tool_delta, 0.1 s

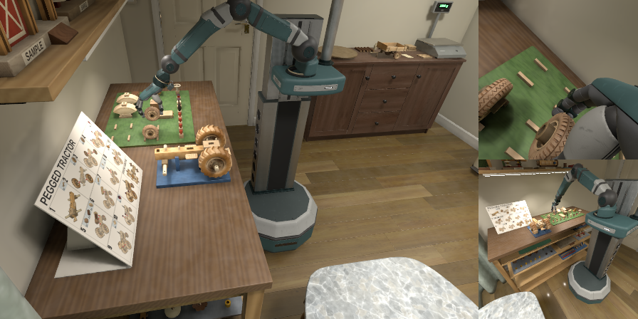R -367 631 1183, 6 100 2, -98 6 -19, 63, tips 15 7 124, 24 85 126, 6 85 125. Base. Camera 1560, 3 59 80, 100 -4 0

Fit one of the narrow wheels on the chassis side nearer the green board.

R489480482518500501485t501517499i499491500m500492499 B500500500
